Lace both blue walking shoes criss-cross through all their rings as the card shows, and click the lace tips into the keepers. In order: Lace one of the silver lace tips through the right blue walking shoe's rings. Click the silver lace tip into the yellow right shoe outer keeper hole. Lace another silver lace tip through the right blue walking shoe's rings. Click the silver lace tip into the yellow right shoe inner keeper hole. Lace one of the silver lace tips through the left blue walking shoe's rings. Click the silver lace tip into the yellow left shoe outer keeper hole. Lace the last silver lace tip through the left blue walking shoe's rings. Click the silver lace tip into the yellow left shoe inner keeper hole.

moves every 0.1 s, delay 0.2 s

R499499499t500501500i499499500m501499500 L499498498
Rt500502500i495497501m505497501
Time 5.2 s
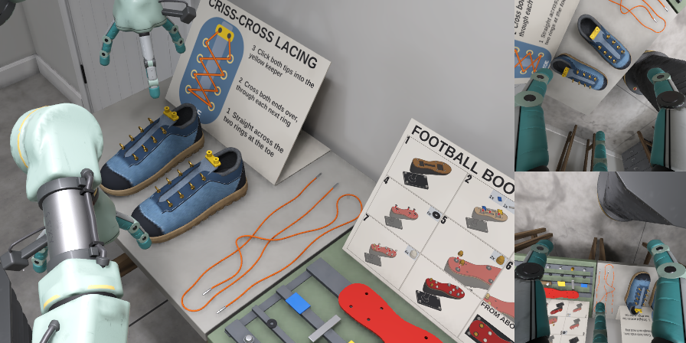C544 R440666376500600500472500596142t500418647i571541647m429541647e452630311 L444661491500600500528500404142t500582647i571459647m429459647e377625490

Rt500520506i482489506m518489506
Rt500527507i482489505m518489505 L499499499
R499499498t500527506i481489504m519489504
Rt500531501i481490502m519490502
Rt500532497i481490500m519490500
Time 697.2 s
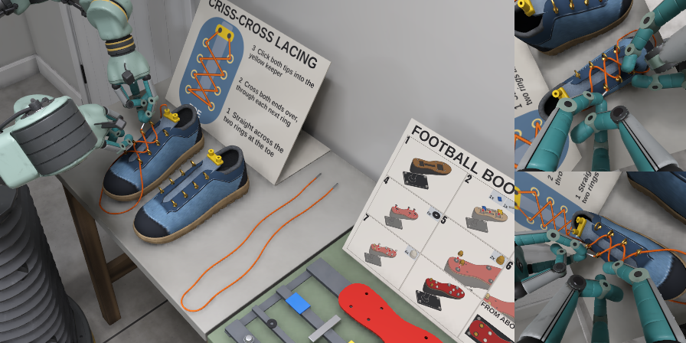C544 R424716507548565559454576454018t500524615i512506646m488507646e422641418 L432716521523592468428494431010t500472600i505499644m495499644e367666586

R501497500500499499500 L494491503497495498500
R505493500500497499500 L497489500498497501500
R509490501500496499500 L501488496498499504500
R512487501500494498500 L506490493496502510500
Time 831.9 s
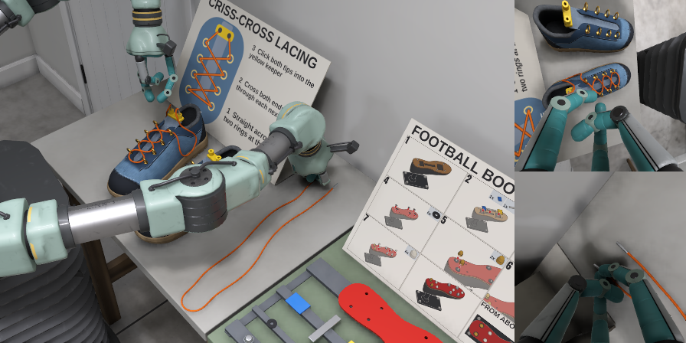C544 R529742502522591536452542423008t500524613i506503644m495503644e469683428 L440698516501592461458465416022t500471603i512493646m488493647e375659564

R496474484
R491466476501501500500
R484459467501502501500 Lt500499501
R475457460502503502500 Lt500499502
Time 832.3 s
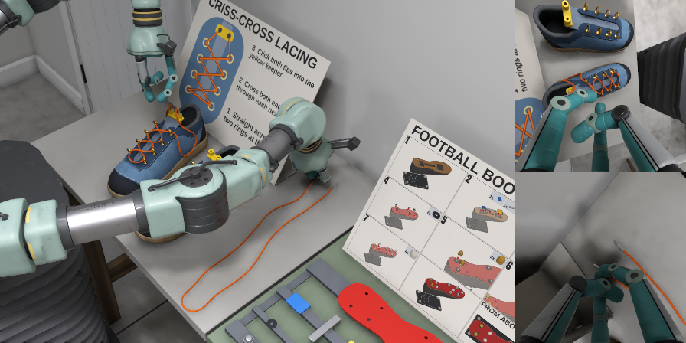C544 R529737499522591536452542423008t500524613i506503644m495503644e470680425 L440698517501592461458465416021t500472601i512493646m488493647e375659564

R464461455502504503500
R455467453503505503500
R448475452503506504500
R444481453503505504500 Lt500501498
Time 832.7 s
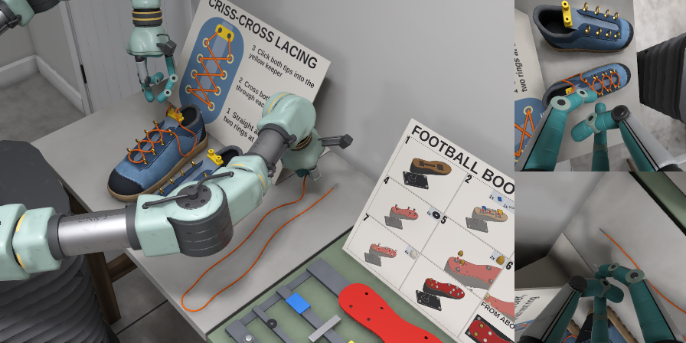C544 R520724486522590537449543426008t500524613i506503644m495503644e471672406 L440698516501592461458465416022t500471603i512493646m488493647e375659564

R442486456502504503500
R443490459
R447494463
R453496468
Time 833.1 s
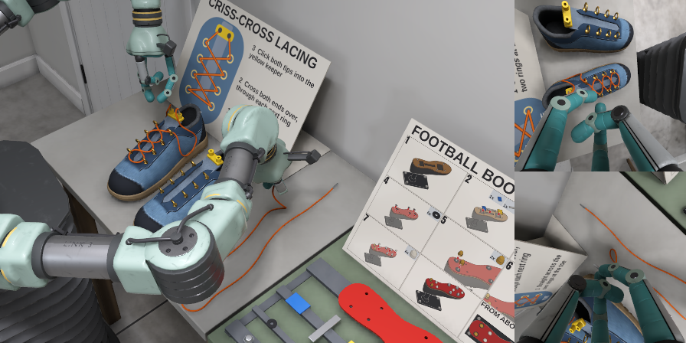C544 R505718473522589539444544430008t500524613i506503644m495503644e468668383 L440698516501592461458465416021t500472601i512493646m488493647e375659564

R463498475 Lt500499501
R471498482 Lt500499502
R481498489
R487498493
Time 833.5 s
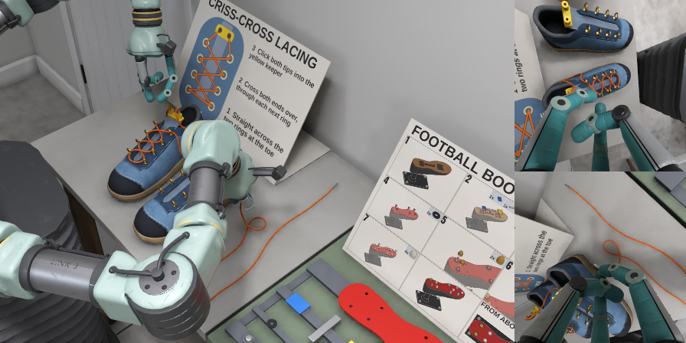C544 R489717462522589539443544431008t500524613i506503644m495503644e464668370 L440698516501592461458465416021t500472601i512493646m488493647e375659564

hold
Lt500501498
hold
R498499500
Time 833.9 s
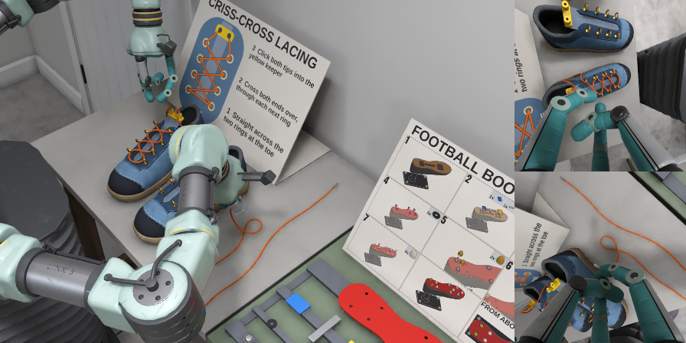C544 R484717459521590539443544431008t500524613i506503644m495503644e463669366 L440698516501592461458465416022t500471603i512493646m488493647e375659563

hold
hold
R499498501 Lt500499501
R499498502 Lt500499502 B500500498
R499498504 B500501496
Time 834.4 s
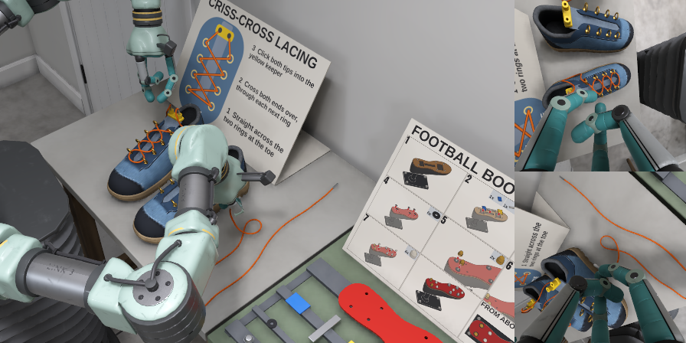C544 R484717459521590539443544431008t500524613i506503644m495503644e462669366 L440698516501592461458465416021t500472601i512493646m488493647e375659563

R499499506500499500500 B499501494
R499499508500498500500 B499501493
R499498510500497500500 Lt500501498 B499502491
R500498512500497500500 B499502489
